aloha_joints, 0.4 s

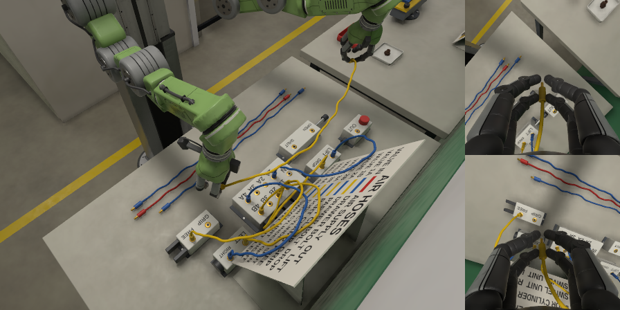R joints 5 41 59 13 101 165 -14, 622 -253 259, -10 -4 -99, -39 92 0, 4, tips 18 -10 147, 18 10 147, -18 12 147, -18 -13 147. L joints 14 41 60 10 87 165 -55, 584 389 263, -20 23 -95, 75 66 0, 4, tips 18 10 147, 18 -10 147, -18 -12 147, -18 12 147. Torso joints 752. Base. Camera 931 -476 939, -41 38 -83, 69 72 -1
[0.237, 0.715, 1.049, 0.178, 1.511, 2.884, -0.960, 0.03, 0.018, 0.010, 0.147, 0.018, -0.010, 0.147, -0.018, -0.012, 0.147, -0.018, 0.012, 0.147, 0.080, 0.711, 1.031, 0.232, 1.765, 2.884, -0.252, 0.03, 0.018, -0.010, 0.147, 0.018, 0.010, 0.147, -0.018, 0.012, 0.147, -0.018, -0.013, 0.147, 0.752, 0.000, 0.000, 0.000]

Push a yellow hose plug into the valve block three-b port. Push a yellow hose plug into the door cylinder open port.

[0.262, 0.800, 0.972, 0.245, 1.742, 2.878, -0.712, 0.03, 0.018, 0.010, 0.147, 0.018, -0.010, 0.147, -0.018, 0.007, 0.138, -0.018, -0.009, 0.137, 0.028, 0.558, 1.112, 0.472, 1.925, 2.803, 0.168, 0.03, 0.018, -0.010, 0.147, 0.018, 0.010, 0.147, -0.018, -0.010, 0.137, -0.018, 0.007, 0.139, 0.749, 0.000, 0.000, 0.000]
